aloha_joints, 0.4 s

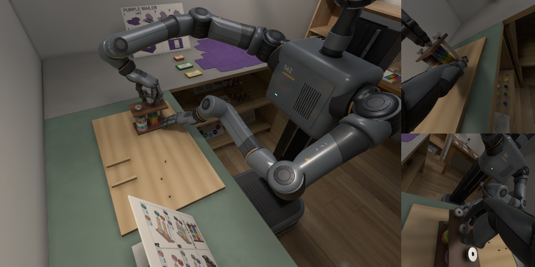R joints 88 62 -85 66 133 -110 -127, 563 -312 153, 1 2 -100, -88 47 0, 30, tips 16 23 124, 26 70 125, 6 70 124, -13 40 67. L joints 58 14 -78 101 25 -65 56, 447 -220 6, 4 -4 -100, -69 72 -6, 28, tips 58 -103 74, 33 -143 96, 6 -152 102, -22 -144 97. Torso joints 574. Base. Camera 707 388 660, -34 -62 -71, -90 44 5
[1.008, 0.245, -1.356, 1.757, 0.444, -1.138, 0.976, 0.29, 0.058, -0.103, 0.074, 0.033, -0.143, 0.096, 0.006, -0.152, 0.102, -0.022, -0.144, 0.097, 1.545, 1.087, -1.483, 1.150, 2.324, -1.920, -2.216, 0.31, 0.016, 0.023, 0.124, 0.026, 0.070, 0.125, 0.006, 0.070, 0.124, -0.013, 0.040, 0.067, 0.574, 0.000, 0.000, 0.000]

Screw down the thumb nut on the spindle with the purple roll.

[1.019, 0.232, -1.353, 1.728, 0.511, -1.162, 0.954, 0.13, 0.059, -0.103, 0.074, 0.033, -0.144, 0.096, 0.006, -0.132, 0.119, -0.022, -0.144, 0.097, 1.554, 1.045, -1.522, 1.138, 2.276, -1.954, -2.340, 0.32, 0.016, 0.023, 0.124, 0.026, 0.071, 0.125, 0.006, 0.069, 0.124, -0.013, 0.041, 0.066, 0.573, 0.000, 0.000, 0.000]
